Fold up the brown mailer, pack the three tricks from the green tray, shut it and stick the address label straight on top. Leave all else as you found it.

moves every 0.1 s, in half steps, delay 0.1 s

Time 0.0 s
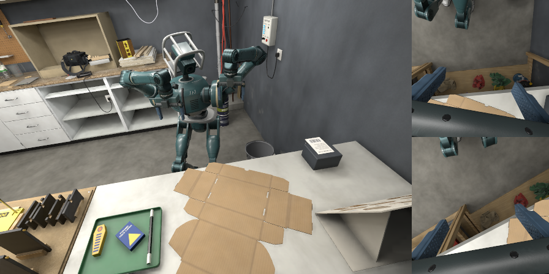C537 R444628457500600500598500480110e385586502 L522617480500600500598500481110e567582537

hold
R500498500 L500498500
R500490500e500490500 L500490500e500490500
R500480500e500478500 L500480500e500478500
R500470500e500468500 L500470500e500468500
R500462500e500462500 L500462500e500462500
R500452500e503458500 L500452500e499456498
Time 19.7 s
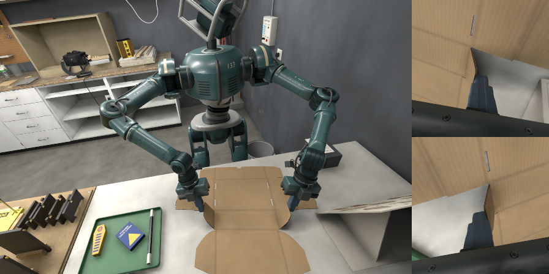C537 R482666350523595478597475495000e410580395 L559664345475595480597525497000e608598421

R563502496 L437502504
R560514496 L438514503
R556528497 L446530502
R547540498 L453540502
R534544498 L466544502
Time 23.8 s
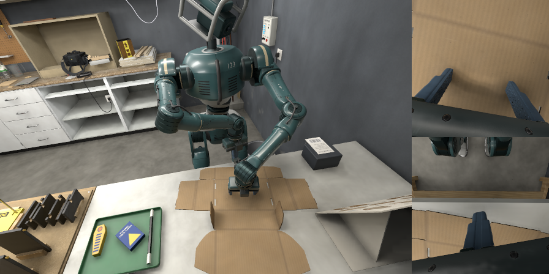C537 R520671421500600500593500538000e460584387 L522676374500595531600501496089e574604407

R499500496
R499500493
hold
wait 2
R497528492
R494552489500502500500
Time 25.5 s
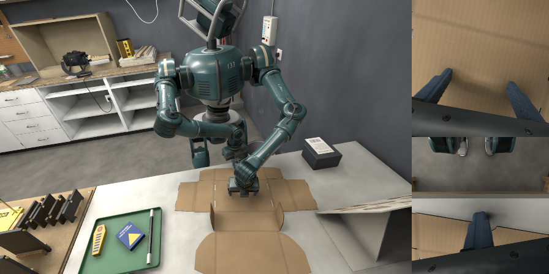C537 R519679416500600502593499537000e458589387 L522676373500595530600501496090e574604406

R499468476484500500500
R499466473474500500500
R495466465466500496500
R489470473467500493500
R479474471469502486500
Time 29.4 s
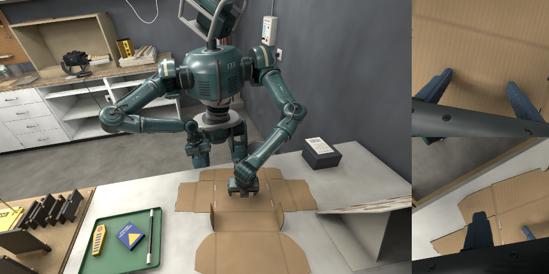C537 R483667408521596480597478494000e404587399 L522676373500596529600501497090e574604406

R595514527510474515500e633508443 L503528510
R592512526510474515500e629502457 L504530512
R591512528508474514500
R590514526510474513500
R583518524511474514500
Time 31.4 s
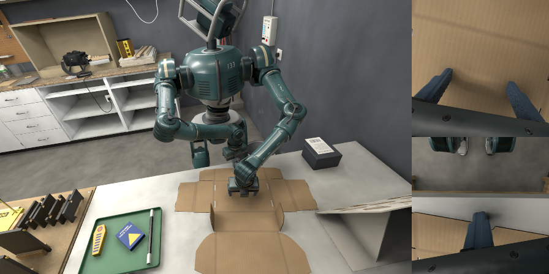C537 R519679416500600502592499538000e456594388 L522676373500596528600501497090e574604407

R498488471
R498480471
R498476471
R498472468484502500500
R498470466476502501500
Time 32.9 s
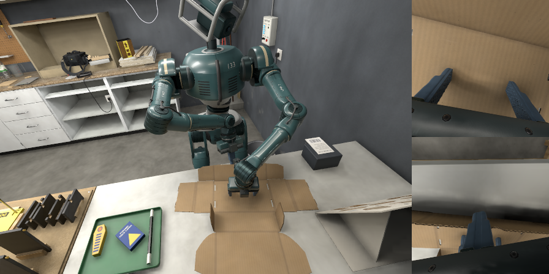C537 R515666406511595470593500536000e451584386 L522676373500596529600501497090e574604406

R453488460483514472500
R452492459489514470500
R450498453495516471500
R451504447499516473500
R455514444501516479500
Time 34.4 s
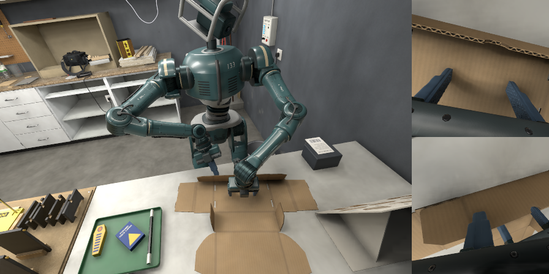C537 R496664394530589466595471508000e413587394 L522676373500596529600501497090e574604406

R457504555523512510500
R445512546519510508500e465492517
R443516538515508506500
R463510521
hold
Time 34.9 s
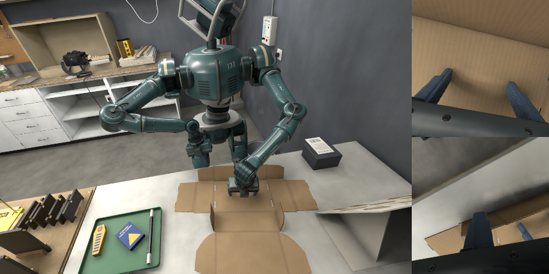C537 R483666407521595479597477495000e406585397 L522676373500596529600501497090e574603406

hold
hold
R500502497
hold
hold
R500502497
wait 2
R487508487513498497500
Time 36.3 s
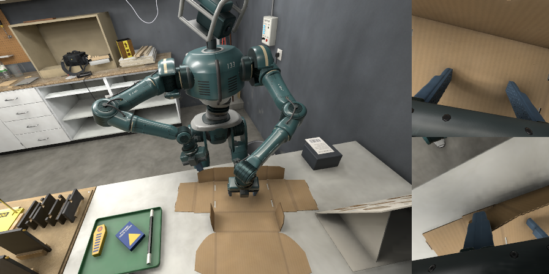C537 R480668397526596490596473495000e399581401 L522676373500596529600501497090e574603406

R535524444499500486500e523512484
R548524452499500486500e531514478
R555520467499500480500
R561516477499500476500
R562510497499500483500
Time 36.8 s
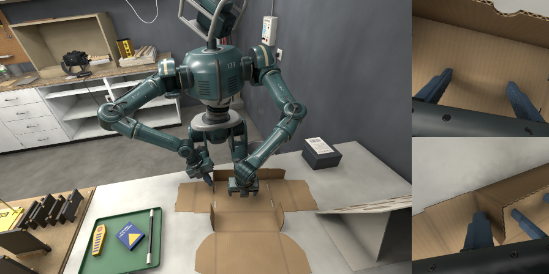C537 R491673385541591489591459495000e405584398 L522676373500596529600501497090e574603406

R562504514498500491500
R552502527
R539502533
R521502524
R505502506
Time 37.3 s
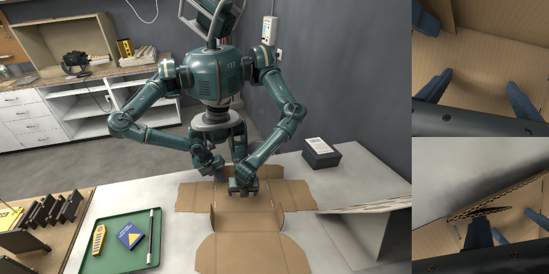C537 R504674391546588489588453496000e412592395 L522676373500596529600501497090e574603406

R478502479501500504500
R456500461502500509500
R440498463502500516500e487454500
R433496479503500523500e490456500
R433490502502500529500
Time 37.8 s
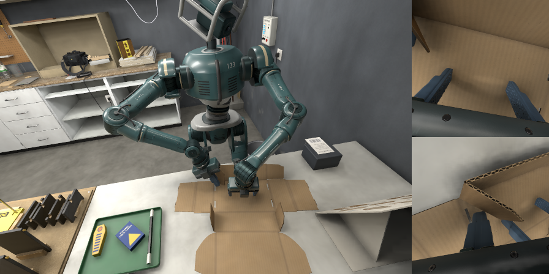C537 R495674385538592489592461495000e410587395 L522676373500596529600501497090e574603406

R440486517501500527500
R463490514501500517500
R487498506
hold
hold
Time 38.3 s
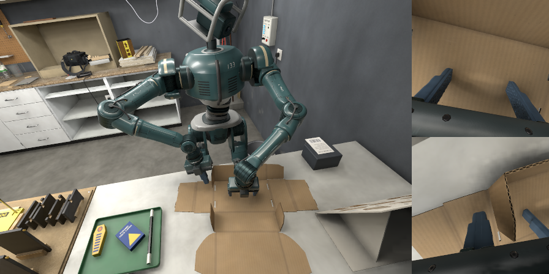C537 R485671388524597490597475495000e407580397 L522676373500596529600501497090e574604406

hold
hold
R502502499
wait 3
R492482486505522503514 L504502512
R482462474512544506528 L507480512503500498496
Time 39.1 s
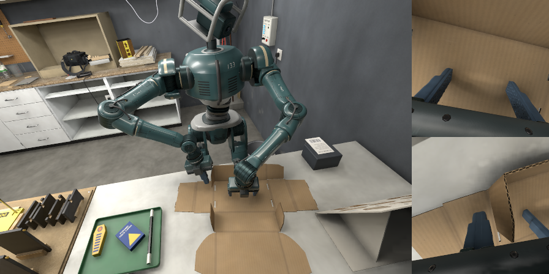C537 R485671388523597490597476494000e407580396 L522676373500596529600501497090e574604406

R478454469513552507500 L519478498489500499500
R478456469512552506531 L530486484472500500494
R484460467512552506500e506472498 L538498480466500502500
R490466462513552507527e512478493 L537500479466500502497
R498472456513552507500e523486487 L532502480468500502500
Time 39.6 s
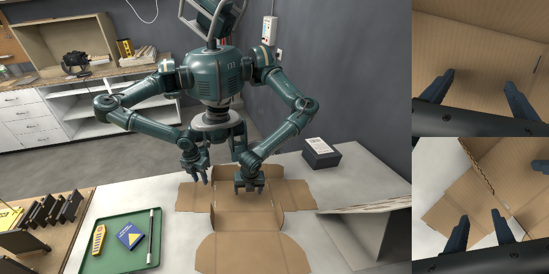C537 R480659379513599493583485447041e405575397 L528673371500599511600500497080e585600408

R503476452513552507523 L528508483473502501500
R510480449512550506500 L517516489483502501500
R515486448512550506519 L506526498
R516490446513552507500 L501532502
R519494447513552507519 L498530501
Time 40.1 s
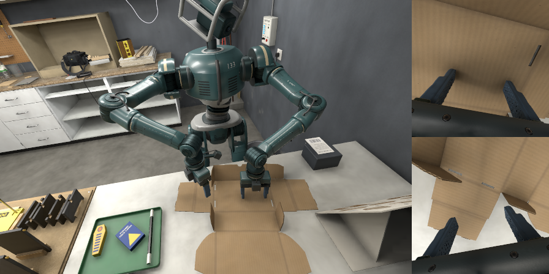C537 R482654365505600501549499413082e414572393 L533677369499600494600500496079e593600412

R522500447512550506500 L501528502
R523506446512550506519
R528506445513552507500
R527506450512548506500
R518504468507530505500
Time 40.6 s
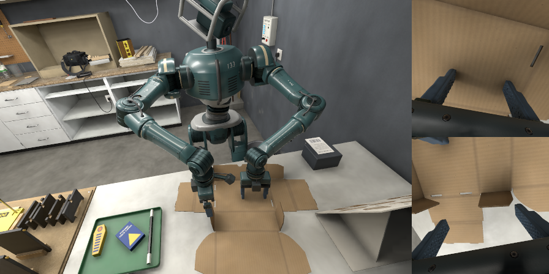C537 R488654352501599512503512401110e429576388 L533677369498600494600501496079e593600412

R504504486501510502500
hold
hold
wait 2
R498502494
R498504494
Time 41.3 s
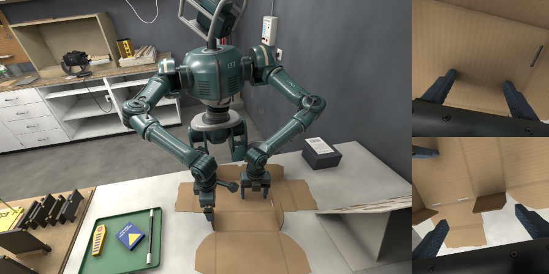C537 R490654349501599514495514401110e434577387 L533677369498600494600501496079e593600412

R498504494
hold
hold
hold
R499534496
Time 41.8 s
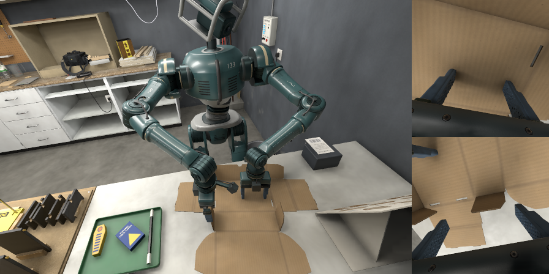C537 R489654349501599513495513401110e434577387 L533677369498600494600501496079e593600412

R501568494
R499584493
R499576496e522534498
R499548506e506518501
R501516514e493502501
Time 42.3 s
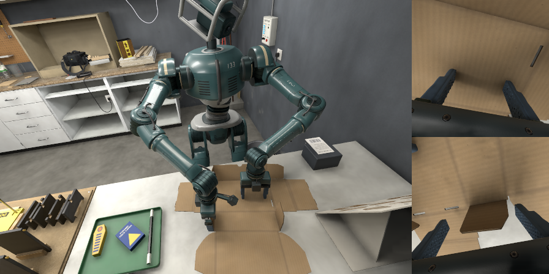C537 R489671348501599514495514401110e438585386 L533677369498600494600501496079e593600412

R500492513
R500476513
R501466517
R501464524
R502466532
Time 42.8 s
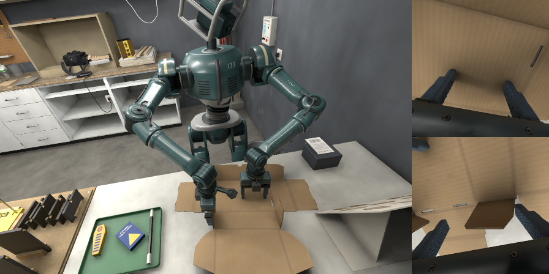C537 R489666353501599513495513401110e434582387 L533677369498600494600501496079e593600412

R503470539
R502474544
R503480546
R503488549
R503494549
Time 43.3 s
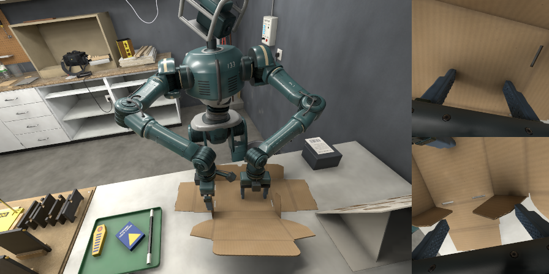C537 R489658363501599512495512401110e428576388 L533677369498600494600501496079e593600412

R501500550
R501506550
R502514547503498500500
R501520540500500503492
R501524520494500502500e504496499
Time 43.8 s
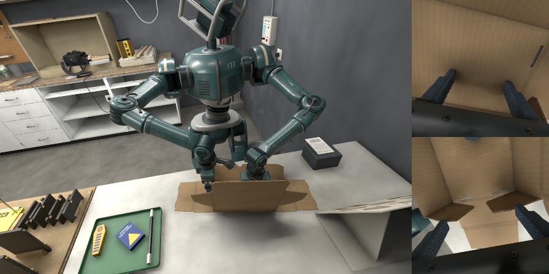C537 R490657376501599512495512401110e424574389 L533677369498600494600501496079e593600412

R500524503491500502482
R498526491493500501500
R497530487493500501481
R496534485493500501500
R497532487494500502484
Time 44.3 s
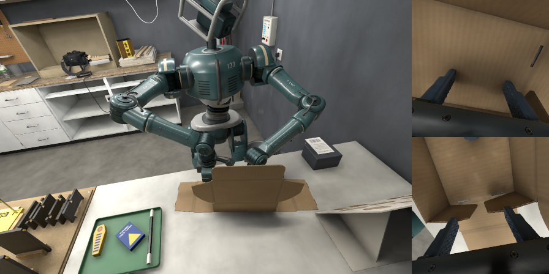C537 R490659375501600503495503400072e424572389 L533677369498600494600501496079e593601412

R497532490497500502500
R498528494498500501486
hold
R499522496501500502500
hold
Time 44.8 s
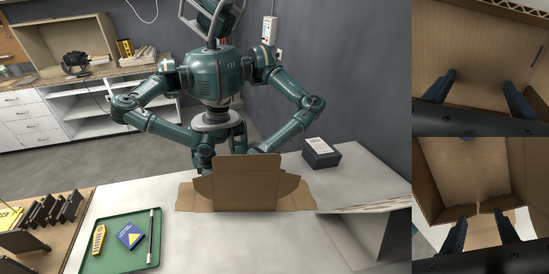C537 R490661374501600500495500400045e425573389 L533677369498600494600501496079e593601412

hold
L503486508502498499486
L507446515502498499472
L508414517498500501500
L515412522498500501472
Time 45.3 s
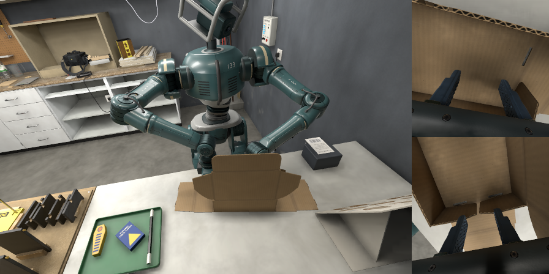C537 R490661374500600500495500400045e425573389 L534669371499600494600501497060e595598412

L527426527
L539444536501500502476
L554462546500502503500
L569478555500502503480
L578490560
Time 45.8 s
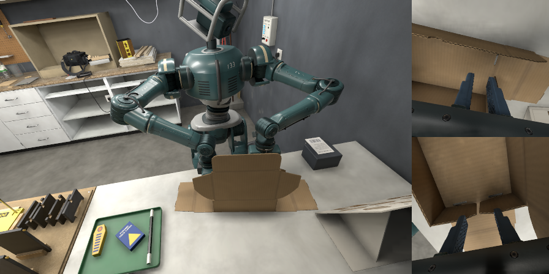C537 R490661374500600500495500400045e425573389 L544653382497600492600503496018e609589419

L580500562501500502486
L572518553501500502500
L561538538501500502500
L545560518501502502500
L532572498
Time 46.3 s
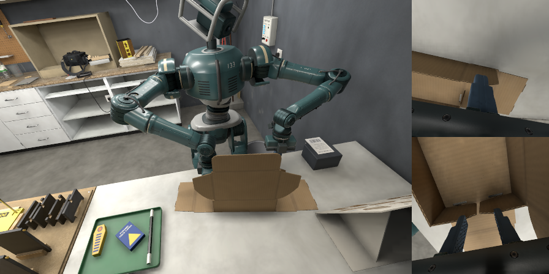C537 R490661374500600500495500400045e425573389 L563657396495599491600505495000e626588439

L516554469501500502500
L504528443
L488508433
L476502435500500503500
L460500443
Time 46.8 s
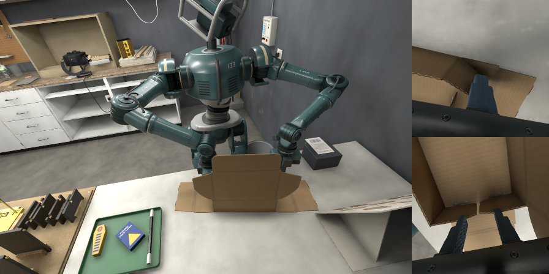C537 R490661374500600500495500400045e425573389 L564666385494599492600506495000e624592436

L447500455498500504500e464500455
L438498470498500504500e465500459
L436498487499500506500
L432500508
L436502522
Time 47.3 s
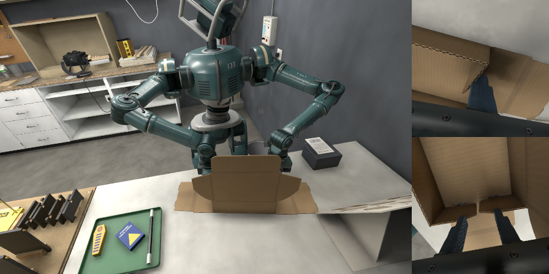C537 R490661374500600499495499400045e425573389 L550665377489599491599510495000e615593425

L449502535
L465502540
L481502528
L497502505
L521502475
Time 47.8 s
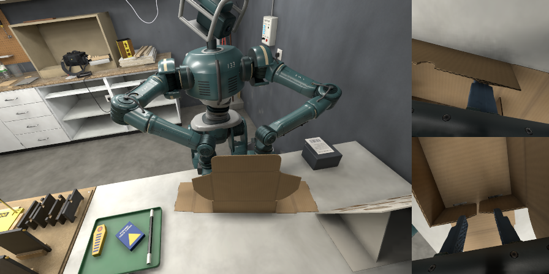C537 R490661374500600499495499400044e425573389 L540665385489599491599510495000e611595422

L547502450502500499500
L568502454501500494500
L580502475499500493500
L588502492499500493500
L593504498498500494500
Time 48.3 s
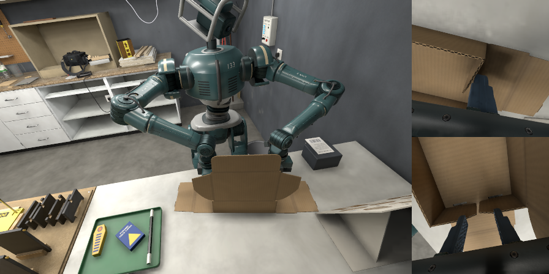C537 R490661374500600499495499400044e425573389 L555665377493599491600507495000e615593425

L598504491496500495500
L602504483496500495500
L603504479
L601504479498500497500
L602502481496500495500
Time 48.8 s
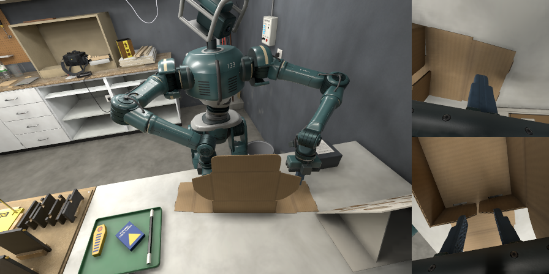C537 R490661374500600499495499400044e425573389 L582666374496599488600503495000e625590437

L595502481496498495500
L561502487
L521502494499500498500
hold
hold
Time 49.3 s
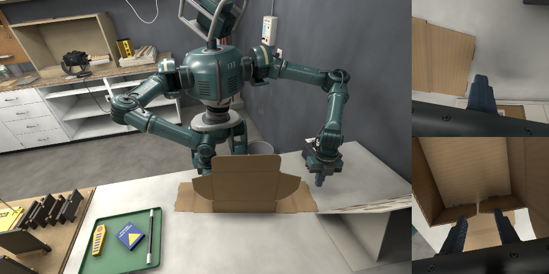C537 R490661374500600499495499400044e425573389 L598666371499599486600501495000e628589443

hold
hold
L499502496
L499504496
hold
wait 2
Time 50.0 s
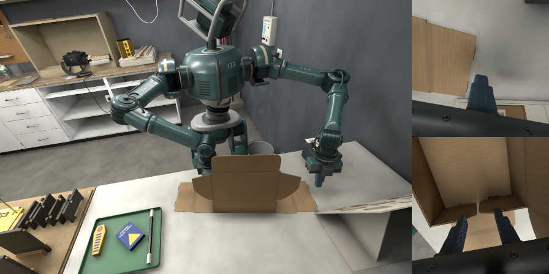C537 R490661374500600499495499400044e425573389 L597667371499599486600500495000e628590443

L498512478
L498524458
L497532451
L498532453
L498530456
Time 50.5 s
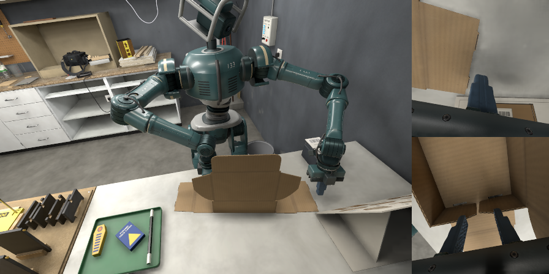C537 R490661374500600499495499400044e425573389 L597671363499599486600501495000e624592437

L498528458
L497524474e480508478
L495520491e489502486
L493512498
L486506498
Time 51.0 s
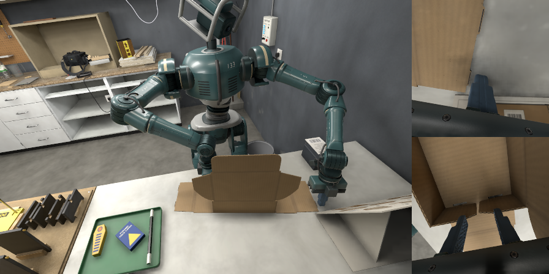C537 R490661374500600499495499400044e425573389 L596677356499599486600500495000e618595430

L482506499
L479506499
L484500500
L487492500
L489480499
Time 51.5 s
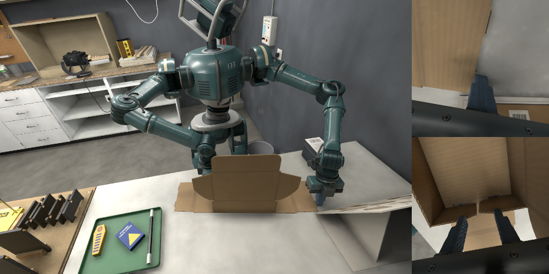C537 R490661374500600499495499400044e425573389 L594677356500599486600500496000e618595429

L487470500
L483466501500500510500
L482468499502500516500
L483480498503502513500
L487492500501502507500
